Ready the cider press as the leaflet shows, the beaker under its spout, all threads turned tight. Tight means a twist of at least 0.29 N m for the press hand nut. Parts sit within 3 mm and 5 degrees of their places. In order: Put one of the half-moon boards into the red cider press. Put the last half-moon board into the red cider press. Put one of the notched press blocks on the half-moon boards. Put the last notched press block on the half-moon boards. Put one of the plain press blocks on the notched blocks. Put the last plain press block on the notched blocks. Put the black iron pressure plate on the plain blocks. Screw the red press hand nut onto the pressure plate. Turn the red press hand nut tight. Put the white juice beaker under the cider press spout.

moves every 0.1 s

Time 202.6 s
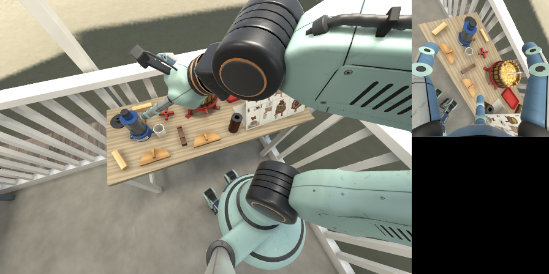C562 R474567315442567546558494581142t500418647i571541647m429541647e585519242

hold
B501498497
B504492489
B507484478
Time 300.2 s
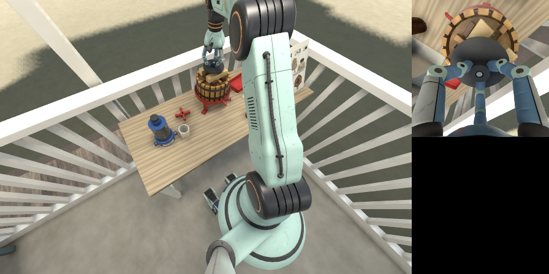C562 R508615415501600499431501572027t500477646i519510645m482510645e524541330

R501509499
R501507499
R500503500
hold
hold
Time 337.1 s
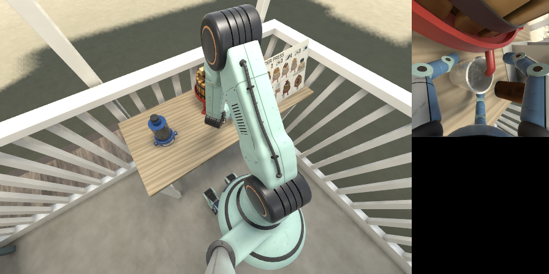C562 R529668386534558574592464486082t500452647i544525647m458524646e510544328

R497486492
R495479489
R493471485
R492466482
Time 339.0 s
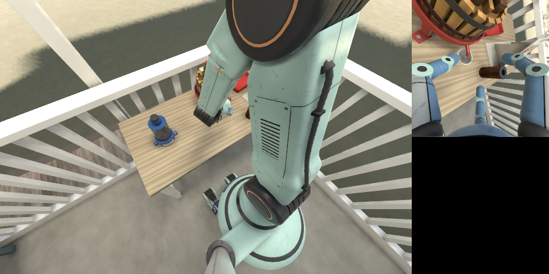C562 R520633368534558574592464486081t500452647i542524647m458524647e518516295

done
